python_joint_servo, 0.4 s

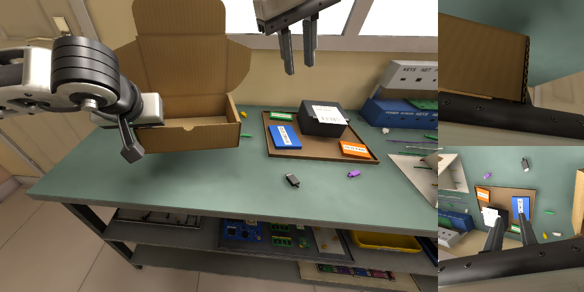R joints 133 8 -114 68 -63 106 -144, 479 -106 1040, 8 -36 -93, -20 91 -37, 26. L joints 98 55 -85 133 -117 95 -93, 437 208 902, 60 14 -79, -22 98 0, 9. Torso joints 254. Base. Head 6 41. Camera 124 8 1135, 75 8 -66, 10 -99 0
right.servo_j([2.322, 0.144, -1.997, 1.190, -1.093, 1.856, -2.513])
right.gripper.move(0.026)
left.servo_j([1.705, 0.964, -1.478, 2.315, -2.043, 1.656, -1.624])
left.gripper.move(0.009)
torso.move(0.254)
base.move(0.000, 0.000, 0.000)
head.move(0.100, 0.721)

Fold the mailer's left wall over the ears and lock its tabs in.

right.servo_j([2.322, 0.146, -1.997, 1.192, -1.093, 1.854, -2.512])
left.servo_j([1.704, 0.961, -1.478, 2.314, -2.044, 1.657, -1.621])
left.gripper.move(0.000)
base.move(0.000, 0.000, 0.201)
head.move(0.098, 0.720)
